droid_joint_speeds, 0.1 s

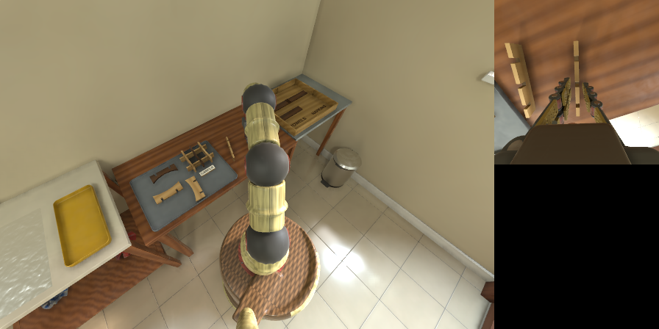R joints 53 40 35 59 0 46 -15, 461 -565 72, 0 -2 -100, -60 -80 1, 25. Torso joints 232. Base. Camera 18 123 963, 32 -47 -82, -83 -56 0

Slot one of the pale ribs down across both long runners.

[-0.08, -0.32, 0.04, 0.24, 0.01, 0.05, -0.48, 0.58, 0.000, 0.000, 0.000, 0.00]
